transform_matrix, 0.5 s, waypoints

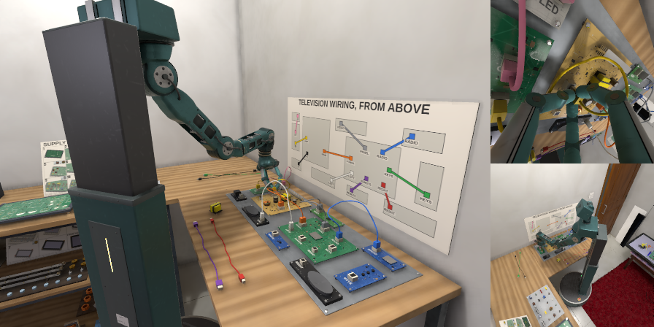R 518 -233 848, -37 -37 -85, -60 -60 53, 6, tips 0 -4 149, 13 8 151, -13 7 151. Base. Camera -535 -575 1294, 87 39 -28, 40 -92 -5
matrix: 0.711 -0.596 -0.373 0.518 -0.703 -0.605 -0.374 -0.233 -0.003 0.528 -0.849 0.848; gripper: 0.006; thumb: 0.000 -0.004 0.149; index: 0.013 0.008 0.151; middle: -0.013 0.007 0.151
base: 0.000 0.000 0.000

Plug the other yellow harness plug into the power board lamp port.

matrix: 0.710 -0.598 -0.371 0.517 -0.704 -0.606 -0.372 -0.233 -0.003 0.525 -0.851 0.842; gripper: 0.015; thumb: 0.000 -0.003 0.149; index: -0.020 -0.010 0.124; middle: 0.020 -0.010 0.124
base: 0.000 0.000 -0.001
